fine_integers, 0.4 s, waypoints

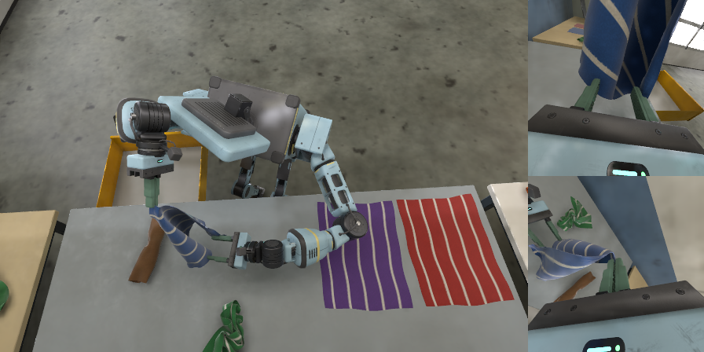R 563 -59 1336, 78 17 -61, 63 -10 77, 2. L 572 43 1017, 19 -96 -21, -98 -20 0, 56. Base. Camera 707 327 2000, -41 -20 -89, -34 94 -5
56304,-5891,133600,17556,17236,10261,170,57192,4318,101678,15220,-12467,12331,5591,0,0,0

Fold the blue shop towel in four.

56282,-5867,133610,17547,17222,10271,0,56546,10795,103011,15234,-12446,12325,5591,0,-4,-1
